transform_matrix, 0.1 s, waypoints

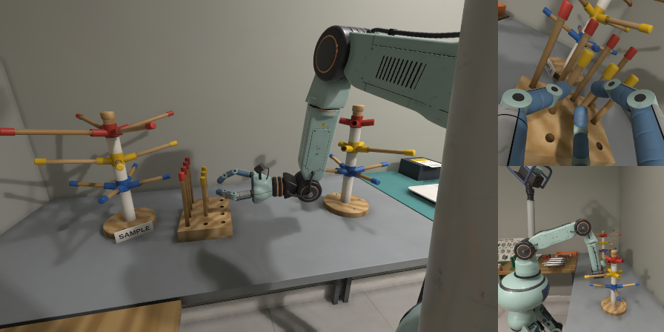R 480 311 121, 20 98 -3, 98 -20 1, 28, tips 0 -22 146, 19 11 147, -19 11 147. Base. Camera -135 335 401, 93 -16 -33, -18 -98 -2
matrix: 0.001 0.979 0.204 0.480 0.033 -0.204 0.978 0.311 0.999 0.005 -0.032 0.121; gripper: 0.028; thumb: 0.000 -0.022 0.146; index: 0.019 0.011 0.147; middle: -0.019 0.011 0.147
base: 0.000 0.000 0.000

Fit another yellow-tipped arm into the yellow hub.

matrix: 0.001 0.980 0.200 0.480 0.032 -0.200 0.979 0.311 0.999 0.005 -0.032 0.121; gripper: 0.024; thumb: 0.000 -0.028 0.146; index: 0.012 0.007 0.148; middle: -0.012 0.007 0.148
